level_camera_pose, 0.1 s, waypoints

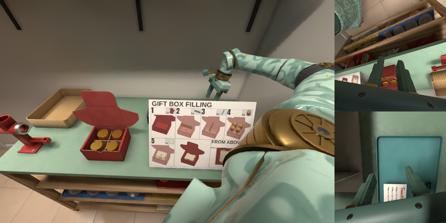R 229 416 563, -21 98 -1, -19 -3 98, 57. L -508 343 30, 25 92 31, -75 -2 66, 24. Base. Head -48 42. Camera 580, 0 67 74, 100 0 0
R557604391479598499481497598057 L373586258525592531425498566024 B500500500 E500500

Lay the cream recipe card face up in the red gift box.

R564607392482598499484498599057 L373586258524592530424498565024 E501500
